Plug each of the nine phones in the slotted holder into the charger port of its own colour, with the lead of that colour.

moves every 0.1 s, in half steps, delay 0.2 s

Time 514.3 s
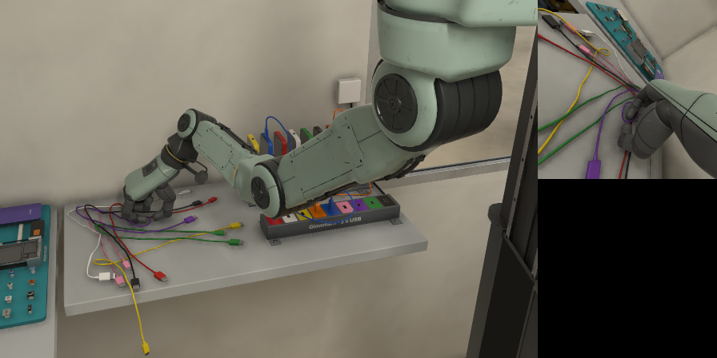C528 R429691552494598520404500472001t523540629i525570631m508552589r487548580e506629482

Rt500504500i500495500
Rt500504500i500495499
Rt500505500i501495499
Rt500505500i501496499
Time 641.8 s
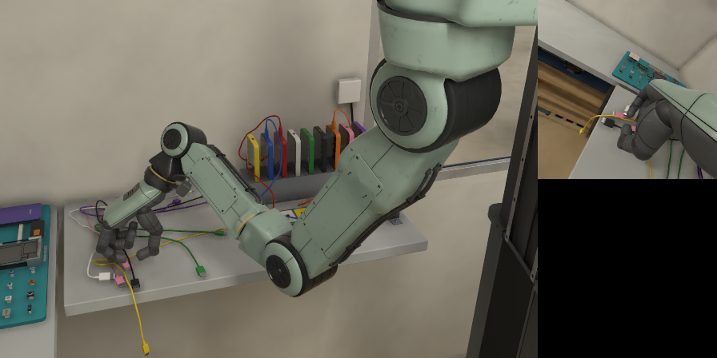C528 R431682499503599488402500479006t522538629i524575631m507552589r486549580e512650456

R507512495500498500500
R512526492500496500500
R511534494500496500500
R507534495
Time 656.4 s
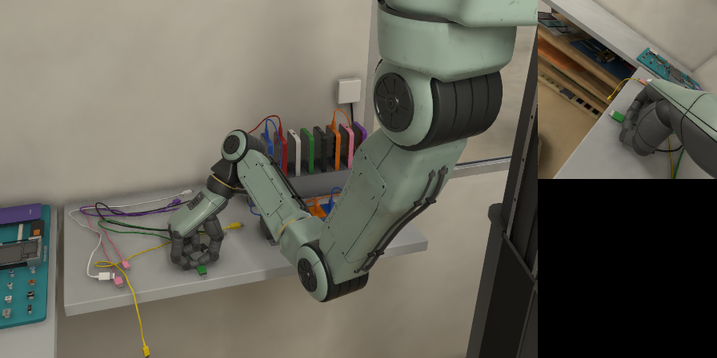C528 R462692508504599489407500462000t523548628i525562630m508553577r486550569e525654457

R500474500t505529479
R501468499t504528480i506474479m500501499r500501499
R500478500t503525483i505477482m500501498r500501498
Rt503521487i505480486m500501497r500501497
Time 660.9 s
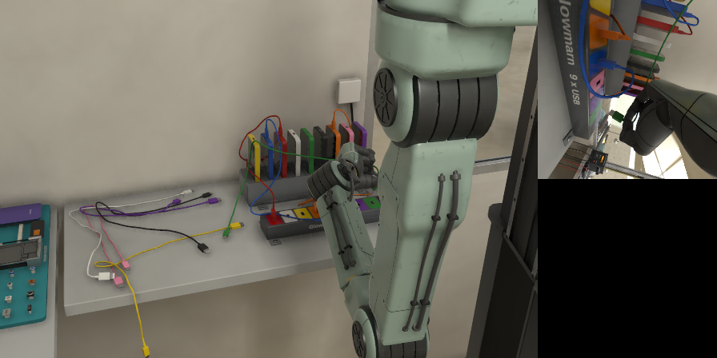C528 R561667559583538541460490591000t523548629i525562631m508554576r486552567e545665427

Rt502518489i504483488
Rt502515491i503485490m500500499
Rm500500501r500500501
Rm500500502
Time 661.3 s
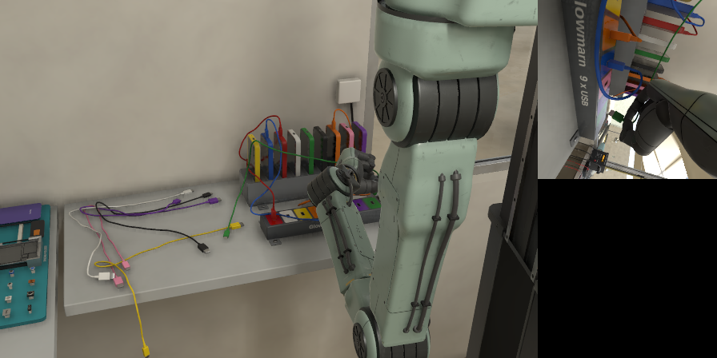C528 R562669559583537541460490591000t523548629i525562631m508555573r486552566e546665426

hold
hold
R500500500499508499500
R499502501496516499500m500499501
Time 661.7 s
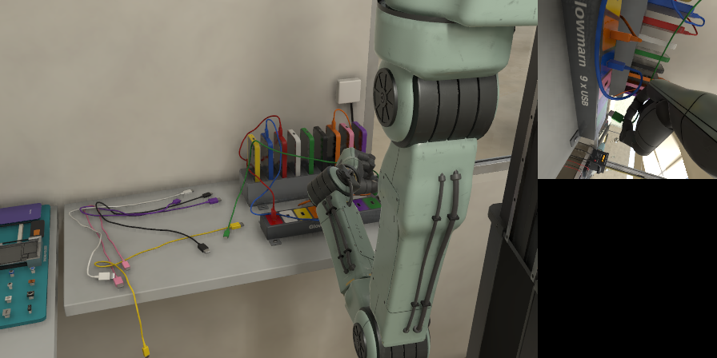C528 R562669559583538541460490591000t523548630i526562631m508555575r486552566e546665426

R496502502493524496500r500499501
R497502500490532494500t502517490i503484489
R496500502490536494500
R496500502491536495500t503520487i504481486
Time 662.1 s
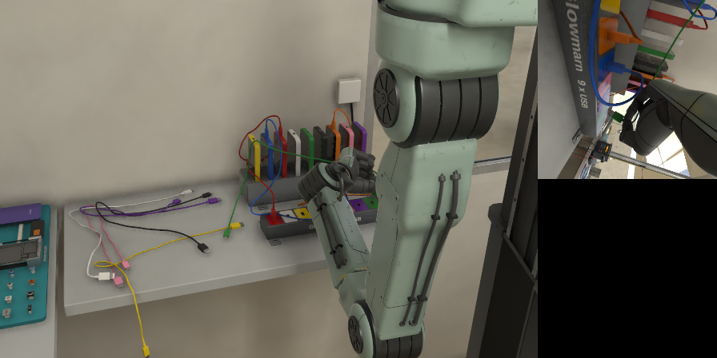C528 R562669558588537530470493595000t523548630i526562631m508554576r486552567e544664432

R496500502490536496500t502517490i503484489
R496502502490534496500t503520487i504481486
R497500500491528495500t504523485i505479484
R499500499494520498500t504525482i505476481
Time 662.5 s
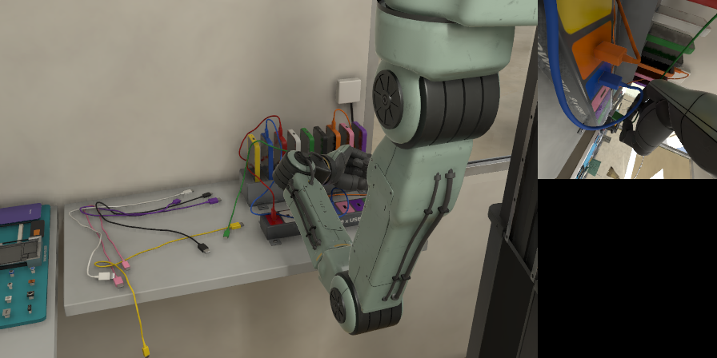C528 R561669557594534502497501600000t523548630i525562631m508554576r486552567e537660446

R500500500497510500500t505528480i506474479
Rt504525483i506477482m500501499r500501499
Rt503521486i504480485m500501498r500501498
Rt502517490i503484489
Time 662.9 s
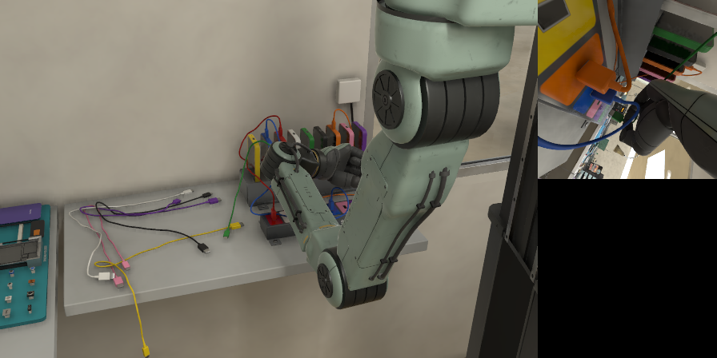C528 R561669557594532486513506599000t523548629i525562631m508554576r486552567e534657455

Rt502515491i503485490
Rm500500501r500500501
hold
R499500499500498500500
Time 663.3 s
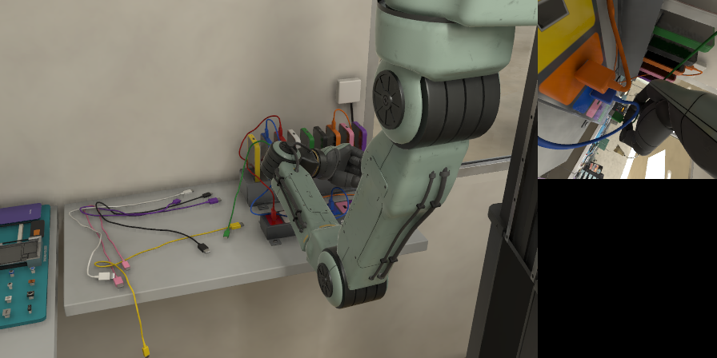C528 R561669557594532486513506599000t523548630i526562631m508555574r486552566e534657455

R499502499500492497500t502516490
R500506497500484494500
R500508497501480493500
R499506499501480493500
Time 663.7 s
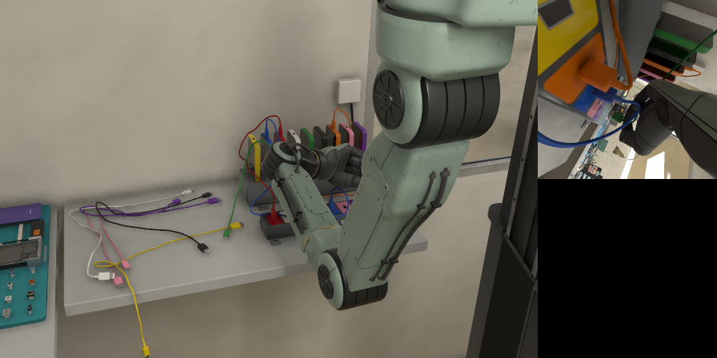C528 R561669557594531489510506599000t523548630i526562631m508555575r486552567e534657454

R500506500
R500508500501496499500
R500508500
R500508500
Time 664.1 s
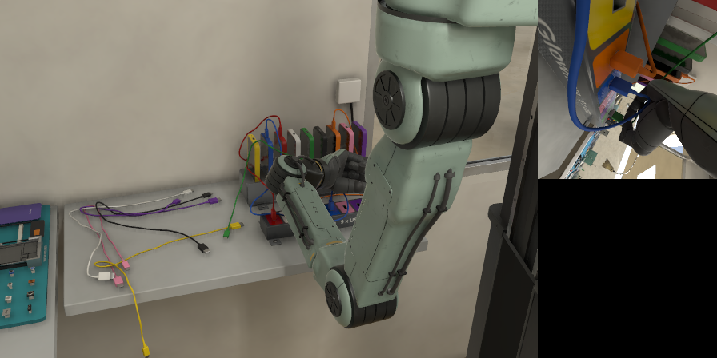C528 R561671557596527501498506600000t523548630i526562631m508555575r486552567e536660447

R499510499t502517489i503484488r500499501
R497512500t503520487i504481486m500499501
Rt503523485i504479484
Rt504526482i506476481
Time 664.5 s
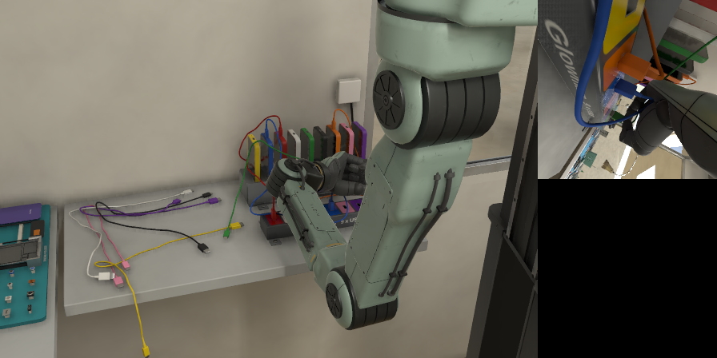C528 R561672557596527501497505600000t523548630i526562631m508555575r486552567e537660446

Rt505528479i507474478
R500506497t505530477i507472476
hold
hold
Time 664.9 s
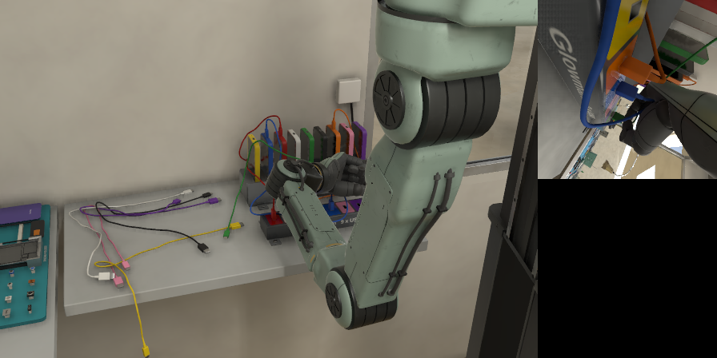C528 R560673557596527502497505600000t523548630i525562631m508554576r486552568e536660446

R500512500
R500518500
R500522500
R501522499
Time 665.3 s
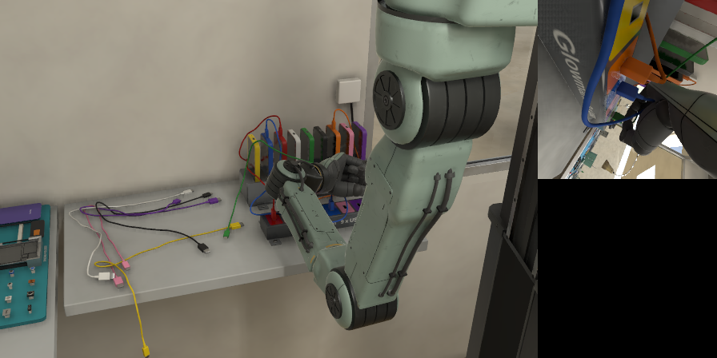C528 R560673557596527502497505600000t523548630i525562631m508554576r486552568e536660446

R501518499497500500500
R501518499
hold
hold
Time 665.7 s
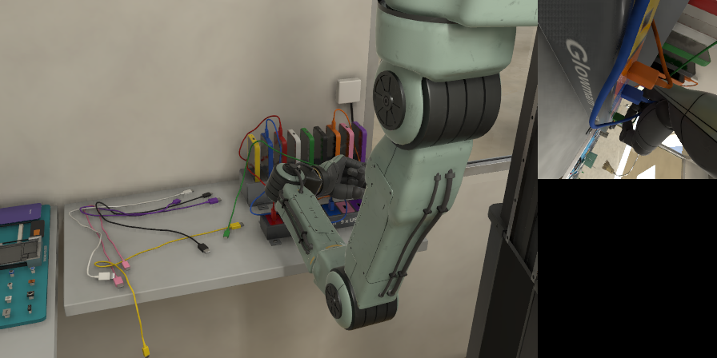C528 R560674557596527502497504600000t523548630i525562631m508554576r486552568e536660446

R501510499t504527480i506475479m500500501
R501502499500500500500t502514489i503488489m500499506r500498505
R503498500t500497498i500505498m499499512r500497508
R501498499t499490500i498512500m499500508r500499507
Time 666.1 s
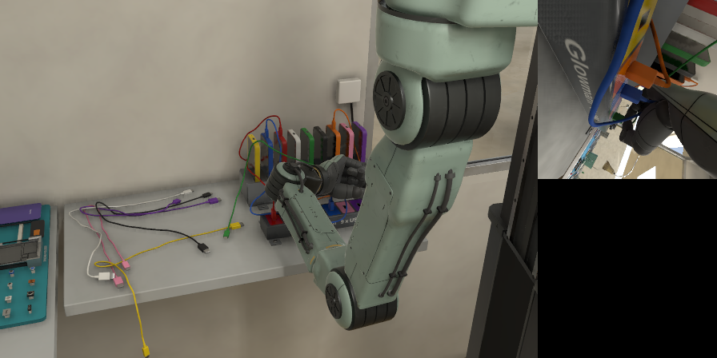C528 R560674557596527502497505600000t523548630i525562631m508554576r486551568e536660446

R499498499t499490500i498513500m500500505r500499507
R497494500t499490501i498509501m500500504r500499505
R489488498t500497500m500501505r500499504
R478482494m500501506
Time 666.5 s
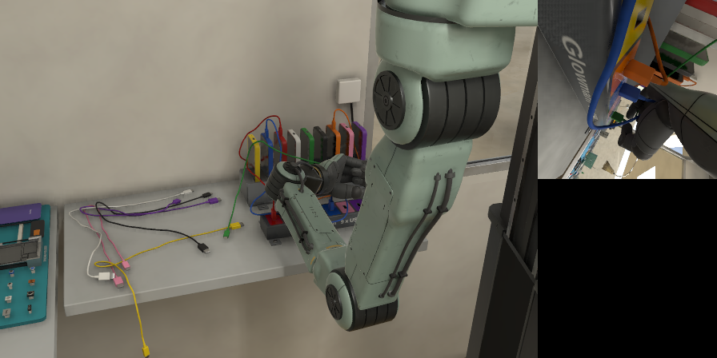C528 R560673557596527502497505600004t522539629i524574630m508553586r486549577e537661446

R465474491497496503500t501502500
R453468487492492509500m500500503
R440464487488488516500t500501500i500499500m499500500
R430464486484482521500m500500498
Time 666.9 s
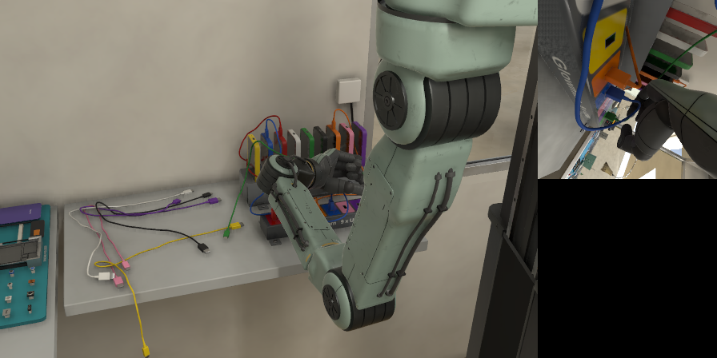C528 R554669555596529504494506600007t522538629i524575630m508553592r486548580e535660446

R421468483478476528500
R418472484472472534500
R414480485470468540500m500499499
R411490485468466542500
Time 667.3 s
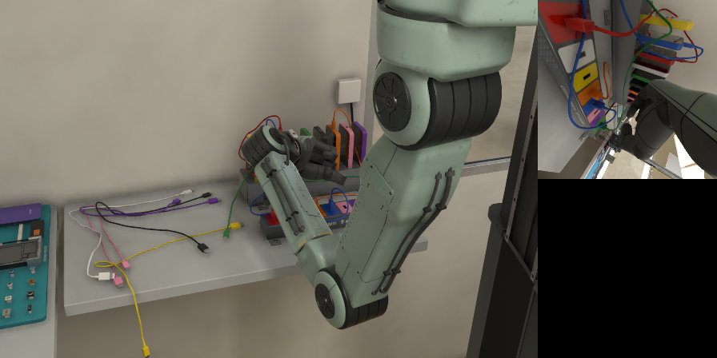C528 R537662552587547513476517596006t522539629i524574630m508553591r486548580e532660446

R410496487467464543500
R410500487467464543500
R410502487467466543500
R411504488464466543500
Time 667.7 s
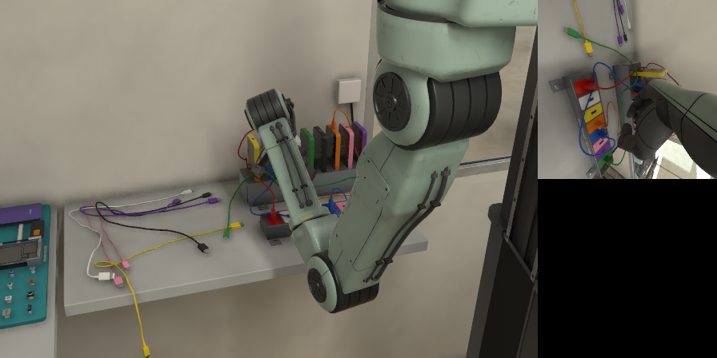C528 R516661550564575519445526579005t522539629i524574630m508552590r486548580e530657453

R414512488464464543500
R420524488467464543500
R427536489467466543500
R433542491468468542500
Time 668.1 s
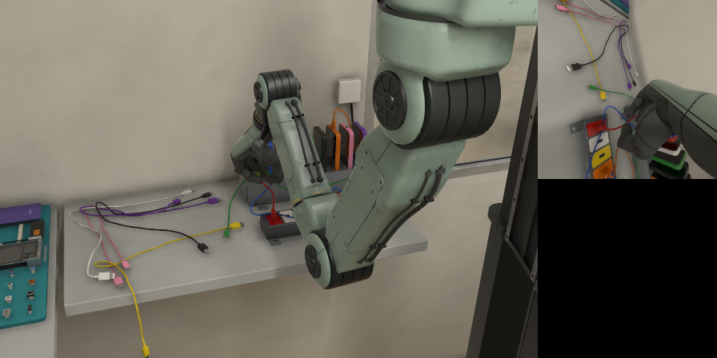C528 R495664546533594511419522554005t522539629i524574630m508552590r486548580e529652462

R446550492474474536500
R457554494479480530500
R469550496484484524500
R481538497490490515500
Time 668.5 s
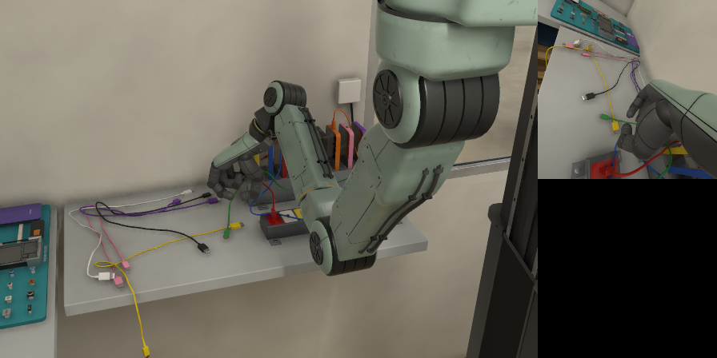C528 R480674544506600495405507530005t522539629i524574630m508552590r486548580e531650468

R493526499493496507500
R497516500
R500508500
hold
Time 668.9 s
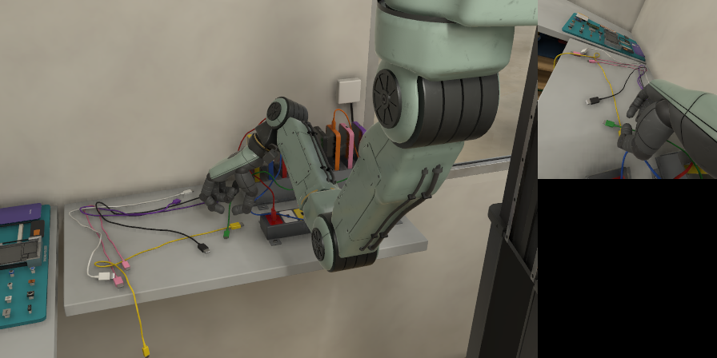C528 R476681543498599488403500523005t522539629i524574630m508552590r486548580e532649469

hold
hold
R500506492500496500500t500497500i500503500
R496512483500492500500
R496520475500490500500
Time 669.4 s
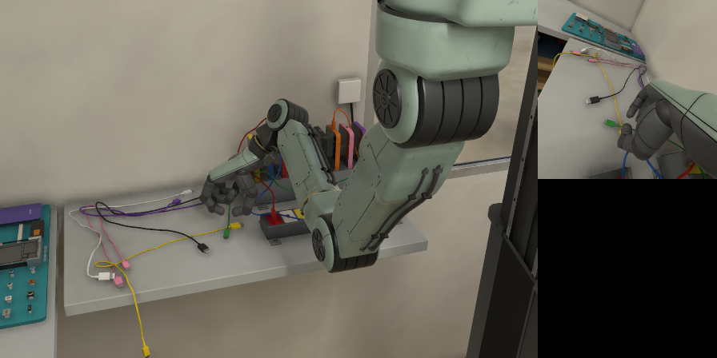C528 R476682543497599488403500523005t522539629i524574630m508552590r486548580e532649469

R494528471500488500500
R496532478500490500500
R498528487
R498520493500498500500
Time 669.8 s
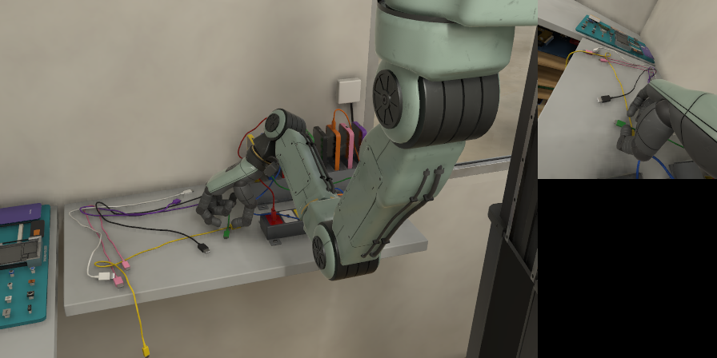C528 R475687537498599488401500515009t522536629i524577630m508552590r486548580e532651466

R499512499
R500506506
R502502510
R501500517
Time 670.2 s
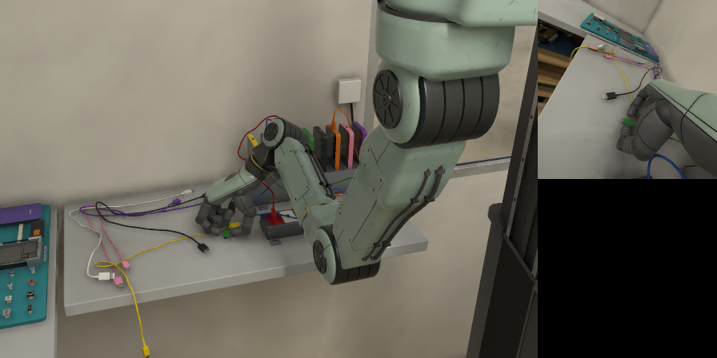C528 R474692536499599488401500513009t522536629i524577630m508552590r486548580e532652464

R501500520
R501498517
R501498514
R500504508
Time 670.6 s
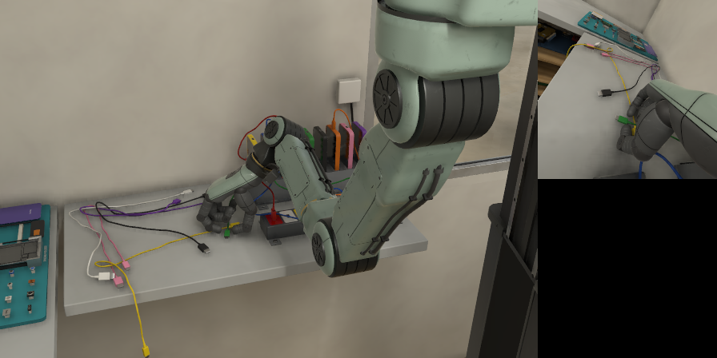C528 R475692540499599487401500513009t522536629i524577630m508552590r486548580e532650467

R500506503
hold
R501504499
Ri499500501
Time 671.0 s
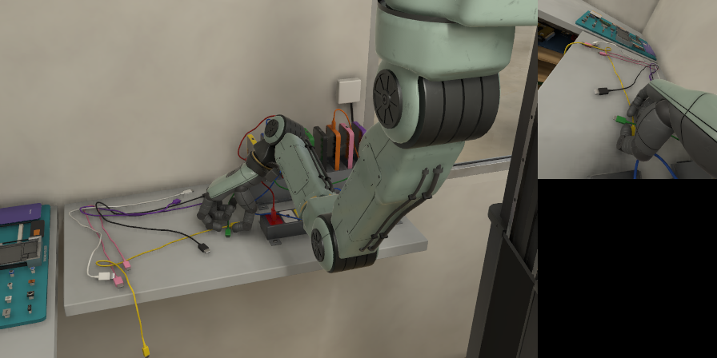C528 R475692541498599488401500513009t522536628i524577630m508552590r486548580e532649469

R501504499500500500500
Rt500501501i500499501
Rt500504500i500496500
Ri500495500
Ri501495500
Rt500502500i501495500
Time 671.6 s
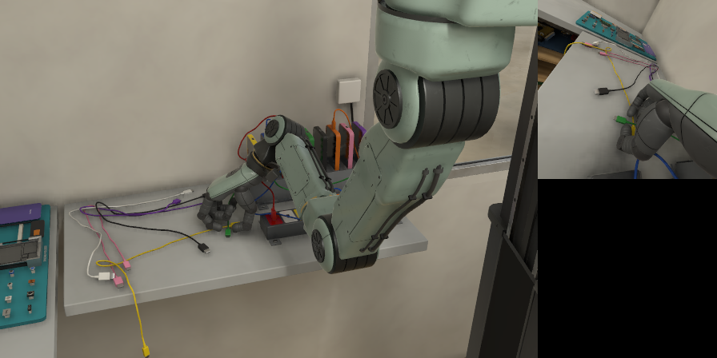C528 R475692541498599488401500513008t522537629i524576631m508552590r486548580e532649468

Ri501495500
Ri500495500
Rt500503500i500495500
Rt500503500i500495500
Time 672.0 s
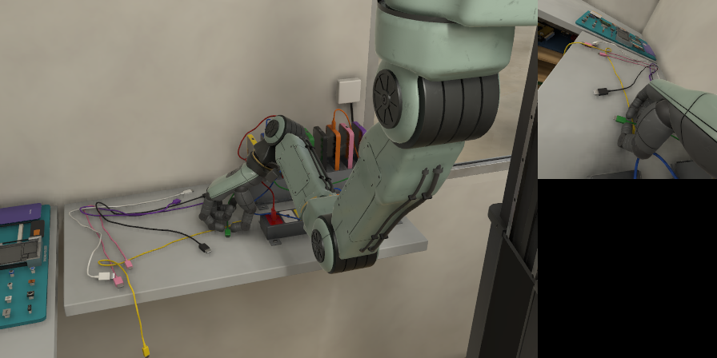C528 R475692542498599488401500513001t522541628i525570630m508552590r486548580e532649468

Rt500504500i501495500
Rt500504500i501495500
Rt500499500i500500501
Rt502511495i502490494m500500498r500500498
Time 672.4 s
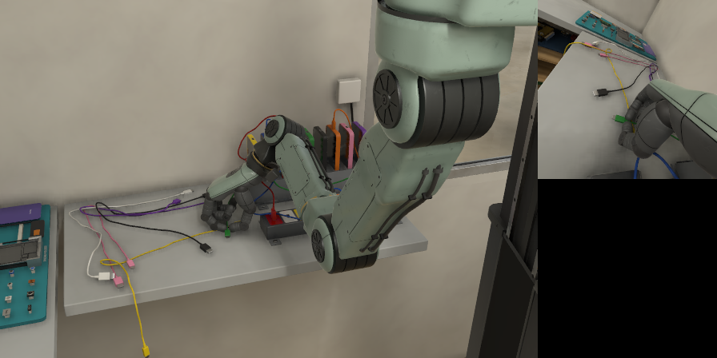C528 R475692542498599488401500513000t522543628i525565631m508552590r486548580e532649468

Rt503522487i504480486m500500496r500500496
Rt505530480i506473479
Rt504525484i505477483m500500496r500500496
Rt504527482i505476481m500500496r500500497
